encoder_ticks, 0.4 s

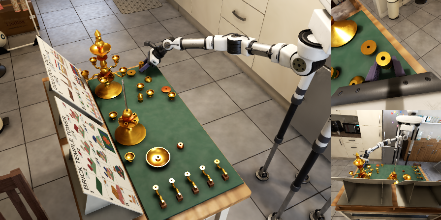R joints 54 76 -88 39 -82 37 -26, 965 -380 35, 71 2 -70, 3 -100 0, 34. Torso joints 670. Base. Camera 810 992 1058, 1 -71 -71, -100 -1 -1
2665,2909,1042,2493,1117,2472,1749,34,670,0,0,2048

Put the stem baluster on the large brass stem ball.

2712,2983,1010,2623,1079,2499,1885,0,670,0,0,2048
